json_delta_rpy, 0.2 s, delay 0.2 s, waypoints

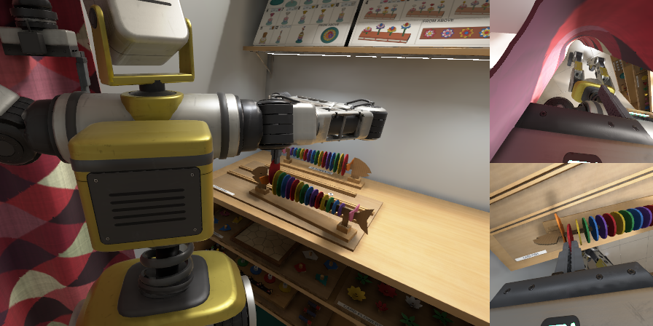R 387 -362 175, 0 0 -100, -84 -55 0, 3. L 186 212 433, 0 0 -100, 0 -100 0, 110. Base. Camera -441 -54 520, 90 -21 -38, -21 -98 3

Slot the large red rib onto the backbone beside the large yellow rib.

{"right": {"position": {"x": 0.0, "y": 0.0, "z": -34.0}, "rotation": {"roll": 0.0, "pitch": -0.1, "yaw": 0.0}, "grip": 0.00}, "left": {"position": {"x": 0.2, "y": -0.5, "z": 0.2}}, "base": {"forward": -0.6, "left": 0.0, "turn_left": 0.0}}
